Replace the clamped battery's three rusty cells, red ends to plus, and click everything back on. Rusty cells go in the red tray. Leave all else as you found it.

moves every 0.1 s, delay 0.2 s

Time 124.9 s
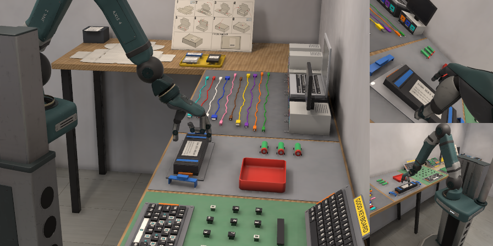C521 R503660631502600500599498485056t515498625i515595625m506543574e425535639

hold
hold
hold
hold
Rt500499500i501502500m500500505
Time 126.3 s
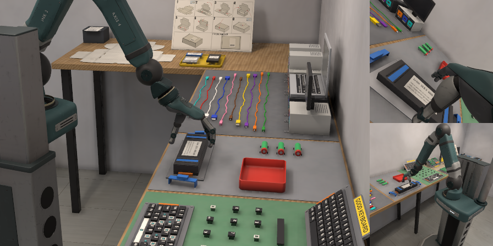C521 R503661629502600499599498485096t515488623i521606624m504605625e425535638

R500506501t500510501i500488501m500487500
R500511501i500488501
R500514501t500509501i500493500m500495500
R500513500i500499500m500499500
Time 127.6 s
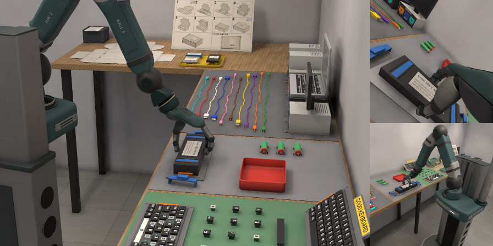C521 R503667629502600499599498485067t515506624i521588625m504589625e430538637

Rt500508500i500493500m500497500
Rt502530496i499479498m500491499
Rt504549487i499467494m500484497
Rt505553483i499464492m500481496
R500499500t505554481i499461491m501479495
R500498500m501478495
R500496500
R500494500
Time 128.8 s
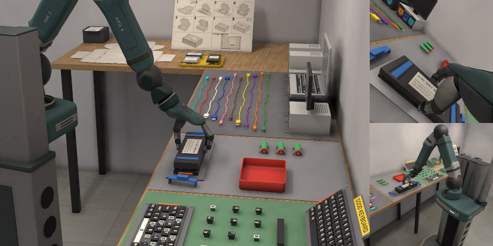C521 R503664629502600499599498485061t515510625i521586625m504586625e429537637

R506480499
R512482499
R527490497
R539496495
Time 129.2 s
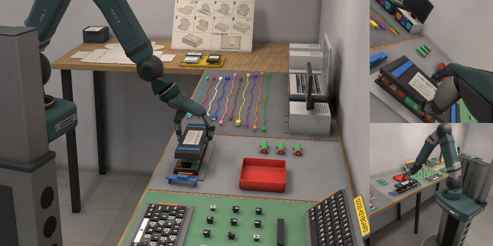C521 R505656629502600499599498485061t515510625i521586625m504586625e423534638

R547500495
R547501495
R536509496
R523518497
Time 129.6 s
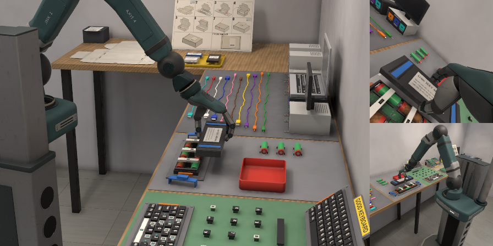C521 R521655627501600500599499485061t515510625i521586625m504586625e430538637

R511528499
R504534500
R500530500
R499520500
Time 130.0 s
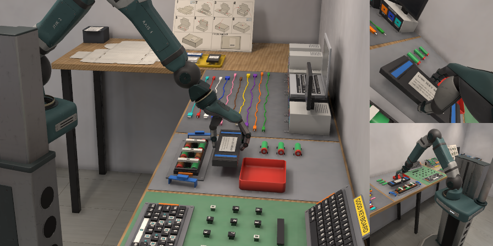C521 R529666626502600500599498485061t515510625i521586625m504586625e443547636

R499509500
hold
hold
R500500500t502529495i499480498m500489499
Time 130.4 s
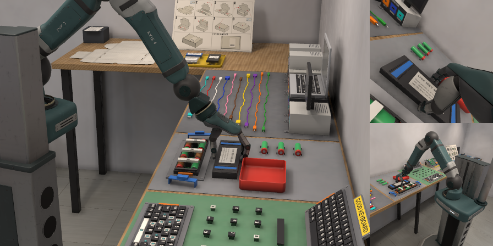C521 R529671626502600500599498485061t515510625i521586625m504586625e446549635

Rt500500501i500499500m500499500
R500499500t500498500i500502500m500502500
R500498500t500497500i500504500m500504500
R500494500t500488498i500511500m500511500
R499488500i500512500m500512500
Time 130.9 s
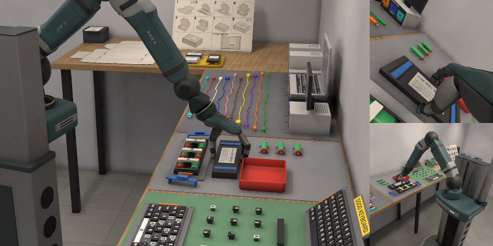C521 R529671626502600500599498485067t515506625i521588625m504588625e445549635

R496479499t500494499i500506500m500506500
R491473496499499500500t500502501i500497500m500498500
R479478489497499501500i500493500m500494500
R467488483496500501500t500504501m500495500
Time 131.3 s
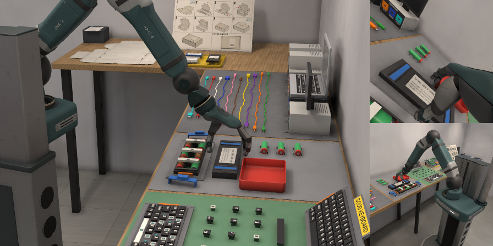C521 R528663626502600499599498485084t515498624i521597625m504597625e440545636

R457496478496500501500
R453499476495501501500
R457500477495501502500
R463500480496501502500
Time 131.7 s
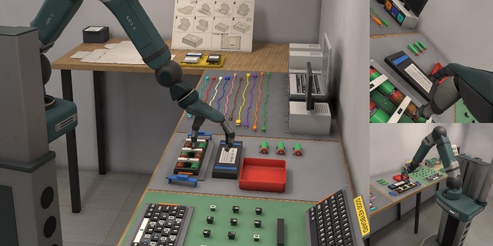C521 R512660618501600493599498485076t515501625i521592625m504592625e430538634

R475502486
R486503491498500501500
R495503496
hold
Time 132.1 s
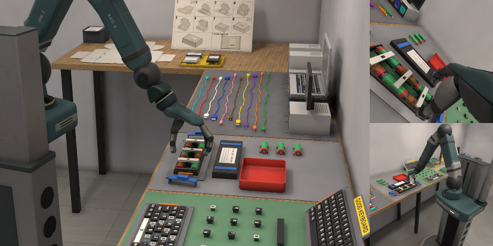C521 R501660612500599489599499484075t515502625i521592625m504592625e425535633

R499501499
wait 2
Rt500499500i499502500m500494499
Rt501494500i498507500m500474490
Rt501490499i496511499m501459473
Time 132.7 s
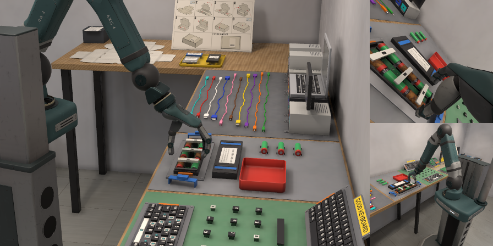C521 R500661611499599489599499485075t515502625i521592625m504592625e425535633

Rt500488498i495511498m502460457
Rm502477462
Rt500495499m501491475
hold
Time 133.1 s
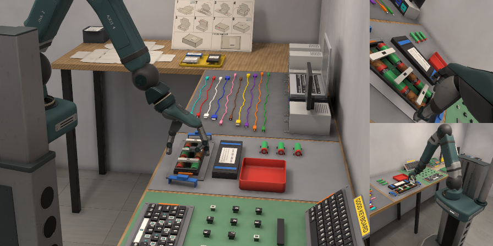C521 R500661611499599489599499485069t515491624i516603624m505548592e425535633

Ri500501500m500499495
hold
Rt500502501i500498501
R500503500t500517501i500482502
